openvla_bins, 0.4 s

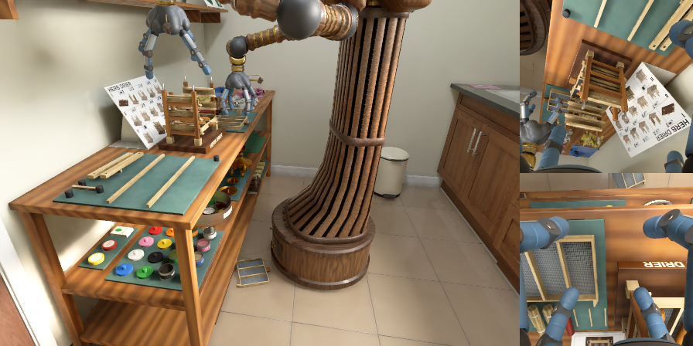R -105 -315 1505, -1 90 43, -83 23 -51, 118, tips 0 -69 179, 68 0 179, 0 68 179, -68 0 179. L -286 -359 1005, -7 76 65, -54 52 -66, 180, tips 0 100 179, 146 0 157, 0 -99 179, -145 0 158. Base. Camera 1302, 0 -90 -44

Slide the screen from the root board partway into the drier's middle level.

99 106 191 128 125 126 154 128 128 128 128 128 128 128 128 128 128 128 128 128 128 128 128 128 128 235 128 128 128 128 128 128 128 128 128 128 128 128 128 128 128
